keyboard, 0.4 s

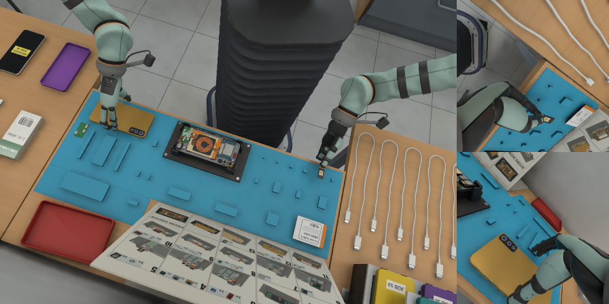R -229 689 371, 1 100 0, -32 0 -95, 79, tips 12 -6 105, 18 85 106, 3 86 106. L 292 683 238, -45 6 -89, 5 -99 -9, 0, tips 14 -35 104, 14 -44 105, 5 -38 52. Base. Camera 724, 7 93 36, 100 -8 0

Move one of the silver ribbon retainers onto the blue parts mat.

R> r5 z2 thumb 0 -1 0 index 0 1 0
